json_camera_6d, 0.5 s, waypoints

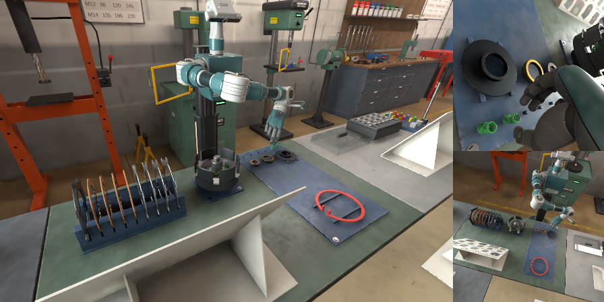R 226 -54 1063, -18 83 52, -26 47 -84, 28, tips 14 26 124, 23 69 125, 7 69 125, -10 40 66, -22 39 60. Base. Camera 524, 2 -87 -49
{"arm": {"position": [0.226, -0.054, 1.063], "rotation": [0.948, 0.290, -0.135, -0.263, 0.470, -0.842], "gripper": 0.028, "thumb": [0.014, 0.026, 0.124], "index": [0.023, 0.069, 0.125], "middle": [0.007, 0.069, 0.125], "ring": [-0.010, 0.040, 0.066], "little": [-0.022, 0.039, 0.060]}, "base": [0.000, 0.000, 0.000]}

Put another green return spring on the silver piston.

{"arm": {"position": [0.224, -0.032, 1.075], "rotation": [0.948, 0.289, -0.135, -0.263, 0.468, -0.843], "gripper": 0.028, "thumb": [0.015, 0.026, 0.124], "index": [0.023, 0.069, 0.125], "middle": [0.007, 0.069, 0.125], "ring": [-0.010, 0.040, 0.066], "little": [-0.021, 0.039, 0.060]}, "base": [0.000, 0.000, 0.000]}
